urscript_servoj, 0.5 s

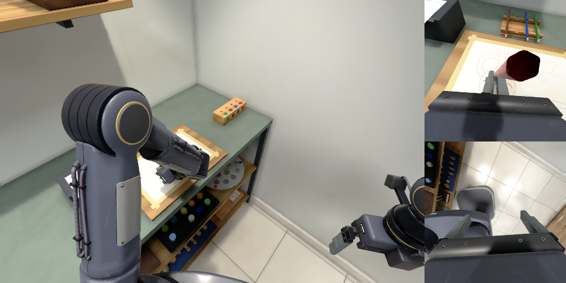R joints -16 -21 -8 126 -23 79 13, 240 -271 165, 0 0 -100, 0 -100 0, 110. L joints -27 37 -18 118 -80 60 143, 450 291 39, 29 72 -63, 93 -38 -1, 6. Torso joints 451. Base. Camera 50 16 627, 69 14 -71, 20 -98 0
servoj([-0.2754, -0.3729, -0.1450, 2.1937, -0.4065, 1.3867, 0.2312]) # right
rq_move(0) # right
servoj([-0.4778, 0.6492, -0.3164, 2.0663, -1.3971, 1.0446, 2.4919]) # left
rq_move(241) # left
set_torso([0.451])
set_base([0.000, 0.000, 0.0000])

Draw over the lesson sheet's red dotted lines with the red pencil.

servoj([-0.2756, -0.3722, -0.1448, 2.1924, -0.4062, 1.3874, 0.2312]) # right
servoj([-0.4736, 0.6701, -0.3055, 2.0245, -1.3786, 1.0377, 2.4685]) # left
rq_move(254) # left
set_base([0.000, 0.000, 0.0003])
